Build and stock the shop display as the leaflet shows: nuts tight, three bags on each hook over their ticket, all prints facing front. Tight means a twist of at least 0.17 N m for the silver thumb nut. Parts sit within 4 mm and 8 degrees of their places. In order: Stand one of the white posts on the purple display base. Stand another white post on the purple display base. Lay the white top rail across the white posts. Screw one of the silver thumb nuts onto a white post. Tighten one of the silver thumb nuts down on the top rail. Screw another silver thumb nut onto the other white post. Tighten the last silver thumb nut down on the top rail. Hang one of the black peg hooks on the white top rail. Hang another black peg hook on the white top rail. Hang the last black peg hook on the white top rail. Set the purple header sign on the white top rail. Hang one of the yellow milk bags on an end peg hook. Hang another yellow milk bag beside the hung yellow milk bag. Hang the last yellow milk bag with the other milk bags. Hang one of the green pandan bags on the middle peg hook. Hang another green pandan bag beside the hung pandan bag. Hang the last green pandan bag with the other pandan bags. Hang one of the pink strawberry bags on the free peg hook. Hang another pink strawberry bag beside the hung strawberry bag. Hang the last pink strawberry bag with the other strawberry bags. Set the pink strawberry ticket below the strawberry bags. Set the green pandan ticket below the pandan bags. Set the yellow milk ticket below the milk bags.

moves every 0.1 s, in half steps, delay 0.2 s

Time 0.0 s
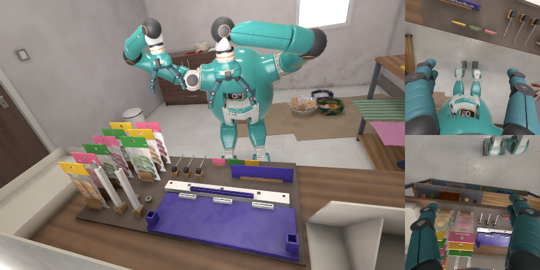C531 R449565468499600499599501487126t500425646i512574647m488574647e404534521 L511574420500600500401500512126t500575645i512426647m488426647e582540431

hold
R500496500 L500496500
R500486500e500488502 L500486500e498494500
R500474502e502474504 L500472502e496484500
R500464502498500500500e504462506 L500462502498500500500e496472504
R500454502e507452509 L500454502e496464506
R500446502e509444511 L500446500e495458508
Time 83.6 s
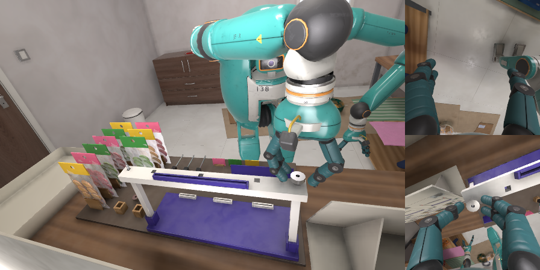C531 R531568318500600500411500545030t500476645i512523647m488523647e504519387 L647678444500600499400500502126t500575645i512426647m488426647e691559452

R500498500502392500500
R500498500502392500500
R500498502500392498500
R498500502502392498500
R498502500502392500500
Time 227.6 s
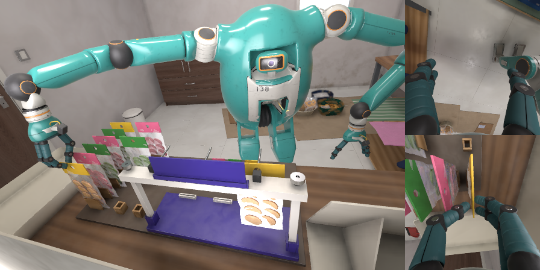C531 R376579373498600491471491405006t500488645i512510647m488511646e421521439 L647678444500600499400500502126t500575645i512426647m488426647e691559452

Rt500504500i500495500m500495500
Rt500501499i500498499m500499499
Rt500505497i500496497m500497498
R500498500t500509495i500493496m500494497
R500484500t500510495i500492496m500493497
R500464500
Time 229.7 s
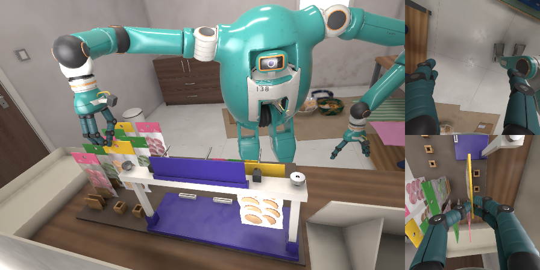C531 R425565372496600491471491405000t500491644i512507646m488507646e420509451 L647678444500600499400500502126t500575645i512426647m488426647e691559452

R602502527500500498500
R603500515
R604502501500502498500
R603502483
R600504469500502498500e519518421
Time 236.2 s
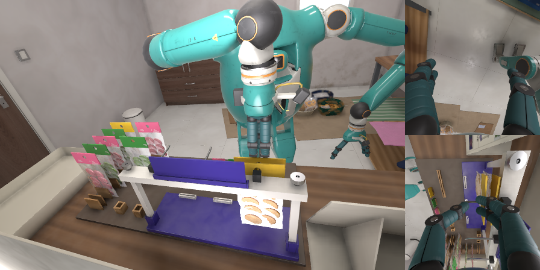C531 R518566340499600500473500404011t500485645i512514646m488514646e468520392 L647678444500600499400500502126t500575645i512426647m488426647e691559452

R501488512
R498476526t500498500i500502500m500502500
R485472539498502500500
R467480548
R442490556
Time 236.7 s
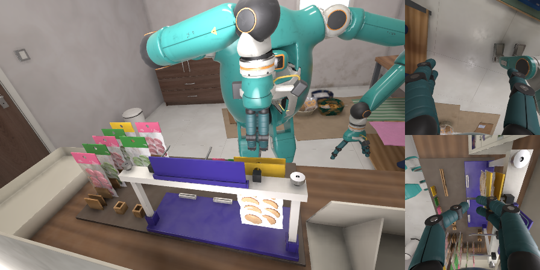C531 R517562345499600499473499404014t500484645i512515646m488515646e464518394 L647678444500600499400500502126t500575645i512426647m488426647e691559452

R424498563500500498500
R414502564
R414504564500500500500e419490573
R416504565
R416502565500500500500
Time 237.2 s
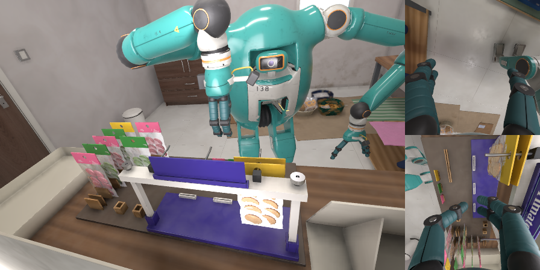C531 R499561359499600498472498404015t500483645i512516646m488516646e446517406 L647678444500600499400500502126t500575645i512426647m488426647e691559452

R414504564500502500500
R414502564
R416502565500500500500
R414502564498500502500
R414502564
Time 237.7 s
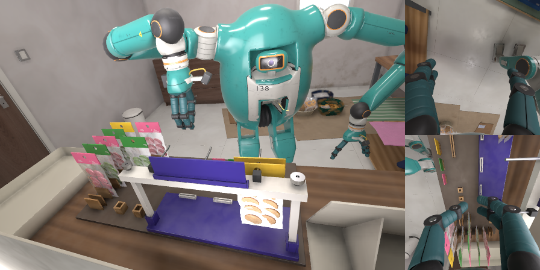C531 R476562376499600497472496404015t500483645i512516646m488516646e427514429 L647678444500600499400500502126t500575645i512426647m488426647e691559452

R414504564
R414504564500500500500
R414502564498500500500
R414502564
R414502564e520468598
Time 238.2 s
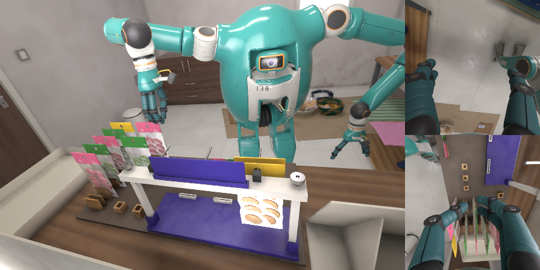C531 R450564395498600495472494404015t500483645i512516646m488516646e421502466 L647678444500600499400500502126t500575645i512426647m488426647e691559452

R414502564498502502500
R416502565
R413504566
R413504566
R414502564498500502500
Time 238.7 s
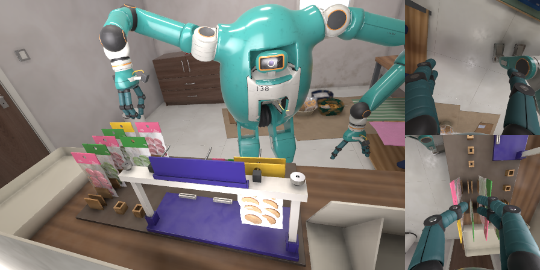C531 R427565412498600493471493405015t500483645i512516646m488516646e427494490 L647678444500600499400500502126t500575645i512426647m488426647e691559452

R414504564e523498548
R416506565e517504539
R418510561e512506529
R431520548500500502500
R446530532
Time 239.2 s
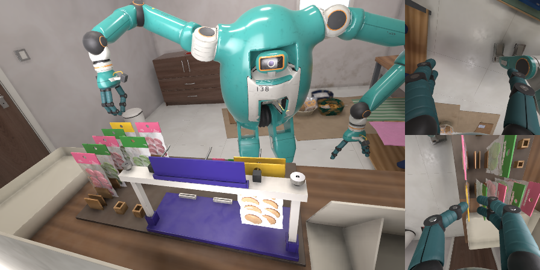C531 R406566428498600492471492405015t500483645i512516646m488516646e432493500 L647678445500600499400500502126t500575645i512426647m488426647e691559452

R463530518
R480526507
R492514501
R498504502
hold
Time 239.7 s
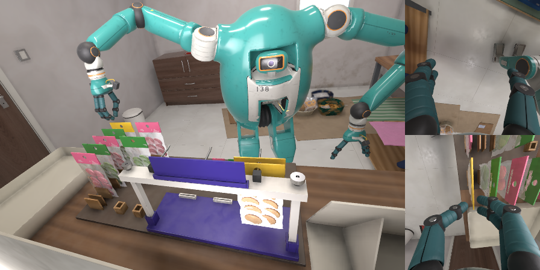C531 R395573434498600492471491405015t500483645i512516646m488516646e432494501 L647678444500600499400500502126t500575645i512426647m488426647e691559452

hold
R500510498
R500522496
R500528496
R500526496t500504500i500497500m500496500
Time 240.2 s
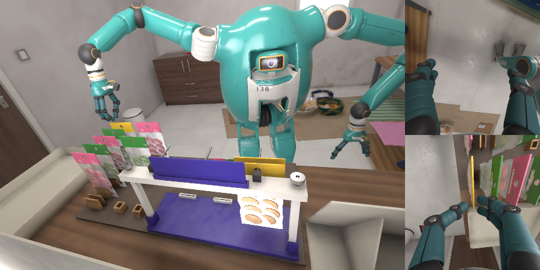C531 R395574433497600491471491405015t500483645i512516646m488516646e432494501 L647678444500600499400500502126t500575645i512426647m488426647e691559452

R500520498i500496500
R500514498t500504500i500496500m500496500
R500506500500502502500t500504500i500496500m500495500
Rt500504500i500496500m500495500
R500500500500500500500t500504500i500496500m500495500
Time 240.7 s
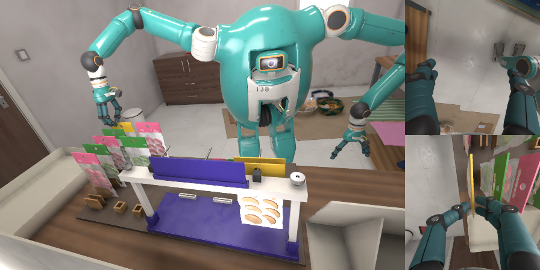C531 R395580433497600492470491405007t500488645i512512646m488511646e430495498 L647678444500600499400500502126t500575645i512426647m488426647e691559452

Rt500504500i500496500m500495500
Rt500502500i500496500m500499500
Rt500499500i500495500
Rt500504498i500498499m500496498
Rt500508496i500496497m500493497
Rt500512494i500494496m500491496
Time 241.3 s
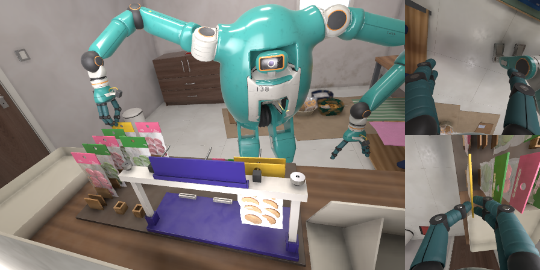C531 R395580433497600492470491405000t500490645i512507647m488507647e430495498 L647678444500600499400500502126t500575645i512426647m488426647e691559452

Rt500511495i500493497
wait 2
R500480500
R500460500
R500436500
R500422498
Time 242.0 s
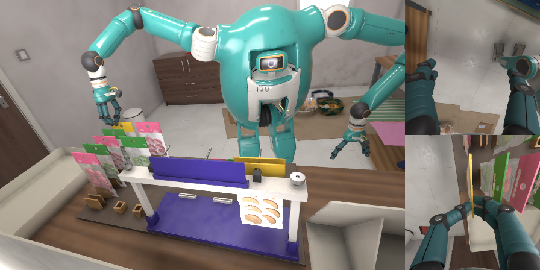C531 R395577433497600492470491405000t500492645i512507646m488507646e431494500 L647678444500600499400500502126t500575645i512426647m488426647e691559452

R498426496
R499444492
R499468482
R500486474
R508496470
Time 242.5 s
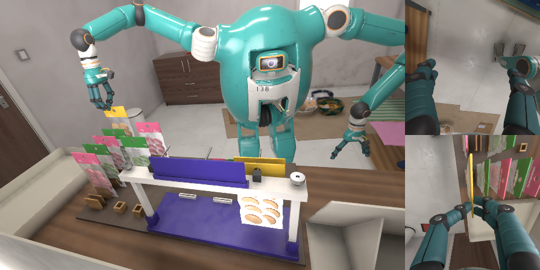C531 R394560432496600492471491405000t500492645i512508646m488507646e433493500 L647678444500600499400500502126t500575645i512426647m488426647e691559452

R522502469e491508489
R550508469498498500500
R576512471
R592514468
R599514460
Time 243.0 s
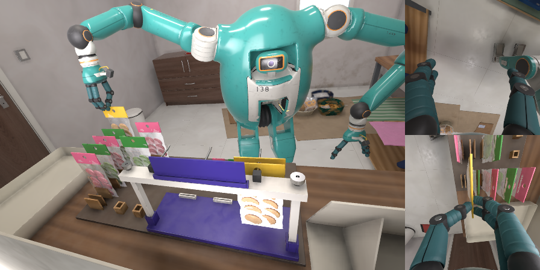C531 R402560424497600491471491405000t500492645i512508646m488507646e431493498 L647678444500600499400500502126t500575645i512426647m488426647e691559452

R599512452500500498500
R596508444
R592506440
R590506436
R591506434
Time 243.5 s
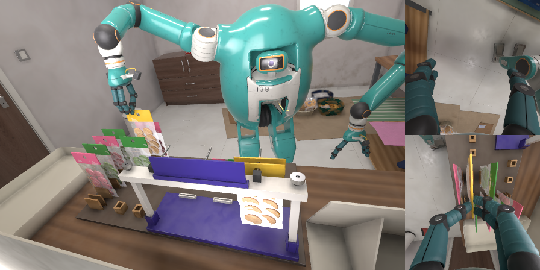C531 R428563412496600492471491405000t500492645i512508646m488507646e427493488 L647678444500600499400500502126t500575645i512426647m488426647e691559452

R591506434500502498500
R591504434
R591504434
R589504434
R589506434t500509496i500492496e504548380
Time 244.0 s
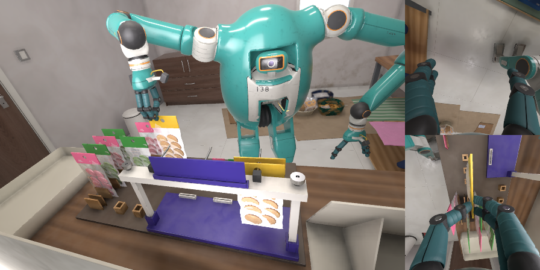C531 R451564396497600492470491405000t500492645i512508646m488507646e421501469 L647678444500600499400500502126t500575645i512426647m488426647e691559452

R591506434e518542379
R590504436e530536384
R590506436
R589506434
R589504434
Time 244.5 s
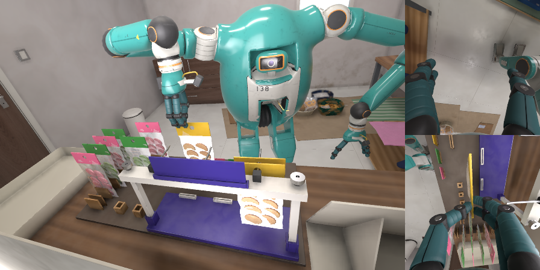C531 R477565377497600492470491405000t500492645i512507646m488507646e426515430 L647678444500600499400500502126t500575645i512426647m488426647e691559452

R588504436
R588504438
R586506438498502502500
R576504445
R563504454
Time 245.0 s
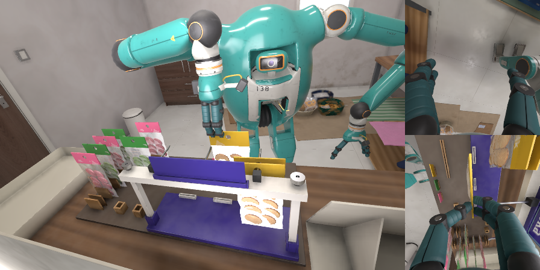C531 R499566362497600492470492405000t500492645i512507646m488507646e441520410 L647678444500600499400500502126t500575645i512426647m488426647e691559452

R544502467e544498471
R527500480e527494482
R513500491
R504502498
hold
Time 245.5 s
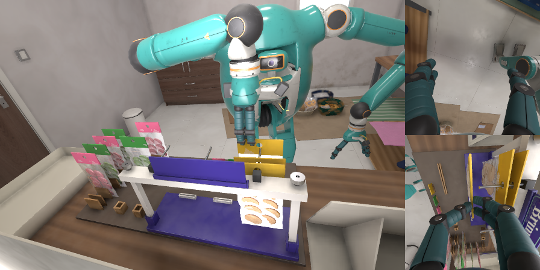C531 R515567351496600492469491405000t500492645i512507646m488507646e457521398 L647678445500600500400500502126t500575645i512426647m488426647e691560452

hold
R495502490500498500500
R489502479502496500500
R490502475
R492502475
